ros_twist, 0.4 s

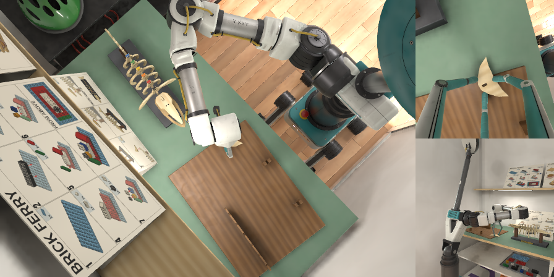R 476 -190 20, 0 0 -100, -59 80 0, 40, tips 0 -25 200, 24 14 200, -23 13 200. Base. Camera 624 -103 1468, -8 -9 -99, -73 68 0

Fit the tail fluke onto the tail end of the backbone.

twist: {linear: {x: 0.000, y: 0.000, z: 0.000}, angular: {x: 0.00, y: 0.00, z: 0.00}}
gripper: {position: 0.023}
thumb: {thumb_x: 0.000, thumb_y: 0.005, thumb_z: -0.008}
index: {index_x: -0.013, index_y: -0.006, index_z: -0.008}
middle: {middle_x: 0.011, middle_y: -0.003, middle_z: -0.008}
cmd_vel: {linear: {x: 0.000, y: 0.000}, angular: {z: 0.000}}
